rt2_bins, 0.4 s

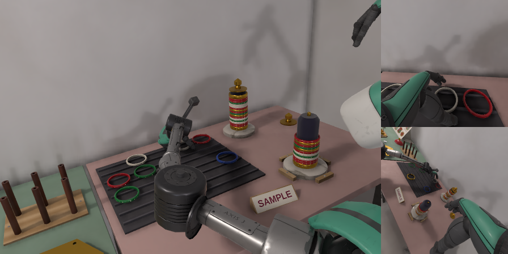R 420 -198 365, 0 -1 -100, 87 50 -1, 96, tips 15 -12 123, 21 106 124, 4 106 125, -13 107 122, -28 104 102. L 844 184 28, 31 -48 -82, -89 -45 -7, 85, tips 15 3 124, 24 -97 126, 6 -97 125, -10 -40 66, -21 -39 59. Base. Camera -43 504 507, 84 -35 -41, -41 -91 -9

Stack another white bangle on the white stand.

0 128 128 128 128 128 128 0 128 128 128 128 128 128 128 128 128 128 128 128 128 128 128 128 128 128 128 128 128 62 129 118 129 128 128 128 127 133 128 128 128 128 128 128 128 128 128 128
